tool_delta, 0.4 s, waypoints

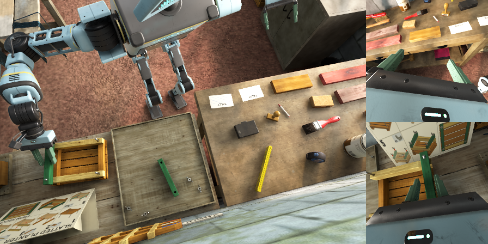R -497 852 130, 11 73 -68, -99 1 -15, 36. L 483 781 765, 26 58 -78, -92 39 -2, 110. Base. Camera 964, 3 94 33, 100 -3 0

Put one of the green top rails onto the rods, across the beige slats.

R530442481500500499503 L500500500 B500500500
